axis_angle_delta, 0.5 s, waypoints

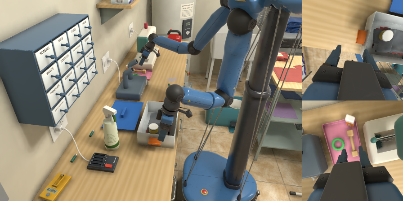R 637 -425 101, 42 -9 -90, -5 -100 8, 38. L 365 423 152, 21 -1 -98, -1 -100 1, 70. Base. Camera 273 1251 884, 14 -82 -55, -99 -17 0

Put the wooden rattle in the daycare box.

right position: 2.5 -0.3 -7.5; rotation: -0.68 -0.14 -0.72 10.5; gripper: 3.4
left position: 0.1 0.0 0.0
base: 0.0 0.0 0.0
